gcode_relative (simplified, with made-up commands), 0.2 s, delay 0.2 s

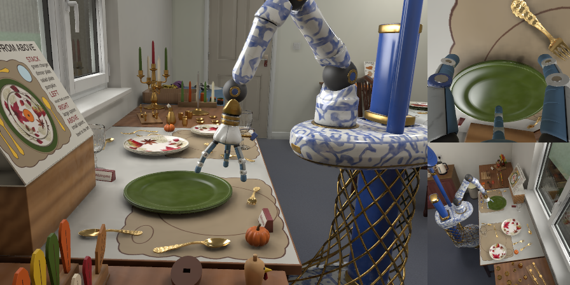R 479 31 67, 13 0 -99, 45 89 6, 142, tips 0 -82 147, 71 41 147, -71 41 147. Base. Camera 856 1121 457, -29 -92 -25, -95 30 2

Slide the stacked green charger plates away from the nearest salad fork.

G91 G1 X6.0 Y0.2 Z-9.7
